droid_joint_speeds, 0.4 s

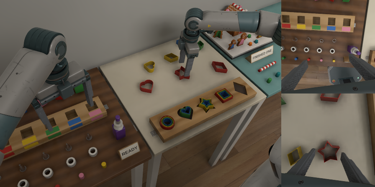R joints 104 54 -108 93 -82 84 -21, 632 -390 50, -1 0 -100, -85 53 1, 79. L joints 115 36 -92 95 112 -101 60, 594 195 253, 0 0 -100, 0 -100 0, 128. Torso joints 569. Base. Camera 147 314 865, 47 -42 -78, -65 -76 2

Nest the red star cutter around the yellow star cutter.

[0.00, 0.00, 0.00, -0.01, 0.00, 0.00, 0.00, 0.38, 0.00, 0.00, 0.00, 0.00, 0.00, 0.00, 0.00, 0.00, 0.000, 0.000, 0.000, 0.000]
